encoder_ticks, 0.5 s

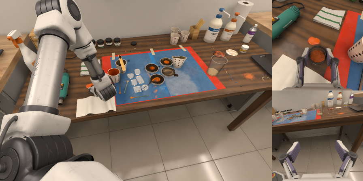R joints 112 43 96 86 -63 18, 597 -342 826, 65 73 -21, 73 -68 -11, 96. L joints 121 35 127 -137 -73 -6, 433 533 790, 27 75 -60, 94 -35 -1, 46. Torso joints 578. Camera 119 43 1387, 54 36 -76, 56 -83 0
3325,2535,3143,3023,1327,2254,96,3422,2448,3499,491,1218,1977,46,578

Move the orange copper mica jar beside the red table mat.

3325,2535,3143,3023,1327,2254,96,3421,2448,3500,491,1217,1978,65,578
